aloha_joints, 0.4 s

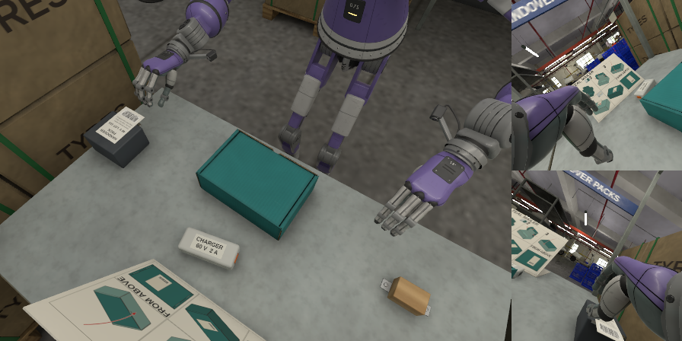R joints 10 46 -4 110 -12 -16 62, 527 -321 144, 69 9 -72, 73 -4 69, 28, tips 15 25 124, 21 69 125, 4 68 125, -12 69 121. L joints 27 74 -16 117 47 -32 29, 509 306 203, 36 -11 -93, -89 25 -37, 76, tips 15 -1 124, 21 -92 125, 4 -92 126, -12 -93 122. Torso joints 468. Base. Camera 836 194 702, -43 -27 -86, -55 83 2
[0.464, 1.290, -0.281, 2.049, 0.817, -0.564, 0.499, 0.80, 0.015, -0.001, 0.124, 0.021, -0.092, 0.125, 0.004, -0.092, 0.126, -0.012, -0.093, 0.122, 0.173, 0.795, -0.069, 1.916, -0.208, -0.288, 1.076, 0.29, 0.015, 0.025, 0.124, 0.021, 0.069, 0.125, 0.004, 0.068, 0.125, -0.012, 0.069, 0.121, 0.468, 0.000, 0.000, 0.000]

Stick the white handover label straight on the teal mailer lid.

[0.456, 1.309, -0.279, 2.036, 0.837, -0.538, 0.487, 0.80, 0.015, -0.001, 0.124, 0.021, -0.092, 0.125, 0.004, -0.093, 0.126, -0.012, -0.093, 0.122, 0.004, 0.657, 0.205, 1.799, -0.329, 0.019, 1.017, 0.29, 0.015, 0.025, 0.124, 0.021, 0.069, 0.125, 0.004, 0.068, 0.125, -0.012, 0.069, 0.121, 0.468, 0.000, 0.000, 0.000]
